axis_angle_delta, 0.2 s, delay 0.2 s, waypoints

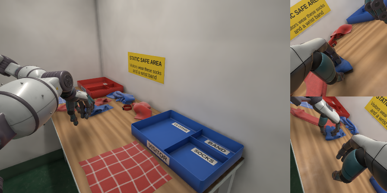R 513 -135 93, 0 1 -100, 75 66 1, 44, tips 21 26 153, 30 90 155, 6 90 154. L 593 67 28, 25 -9 -96, -91 31 -27, 30, tips 22 -33 153, 29 -84 154, 6 -83 154. Base. Camera 382 -884 477, 54 76 -36, 82 -57 1

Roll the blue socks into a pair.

right position: 0.0 0.0 0.0; rotation: -0.29 0.20 -0.94 0.8; gripper: 4.5; thumb: 0.0 0.0 0.0; index: 0.0 0.0 0.0
left position: 0.2 0.0 -0.1; gripper: 2.3; thumb: 0.0 -0.4 0.0; index: 0.0 0.4 0.0; middle: 0.0 0.5 0.0
base: 0.0 0.0 0.0
